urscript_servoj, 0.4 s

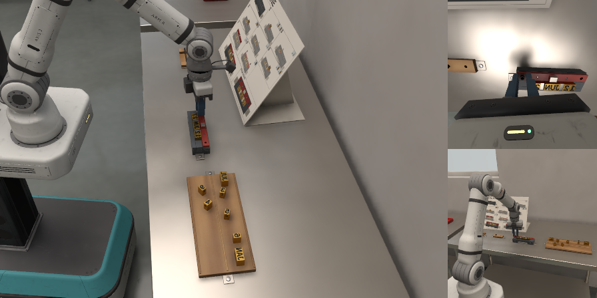R joints -5 22 108 0 49 166, 549 47 45, 0 0 -100, 33 -94 0, 16. Torso joints 406. Base. Camera 663 -1051 955, -3 72 -70, 100 6 3
servoj([-0.0936, 0.3897, 1.8937, 0.0044, 0.8598, 2.8983])
rq_move(219)
set_torso([0.406])
set_base([0.000, 0.000, 0.0000])

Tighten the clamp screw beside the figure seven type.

servoj([-0.0939, 0.3731, 1.8858, 0.0039, 0.8843, 2.8705])
set_base([0.000, 0.000, 0.0001])
